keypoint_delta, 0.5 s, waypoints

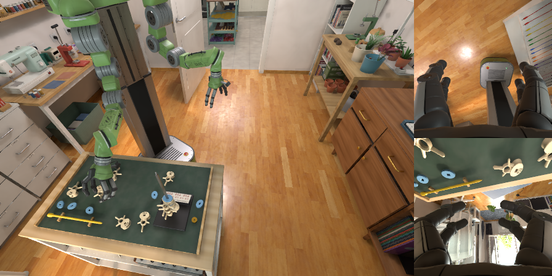R -498 711 361, -26 77 -59, 91 0 -41, 58, tips 18 -37 137, 18 37 138, -18 37 137, -18 -37 137. L 21 656 946, 0 100 0, -63 0 -77, 126, tips 18 74 147, 18 -74 147, -18 -74 147, -18 74 147. Base. Camera 877, -4 72 69, 100 6 0

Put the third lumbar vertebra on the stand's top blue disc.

R477515483462498601389500535t500501500i500500500m500500500r500500500 L501500500 B500500500
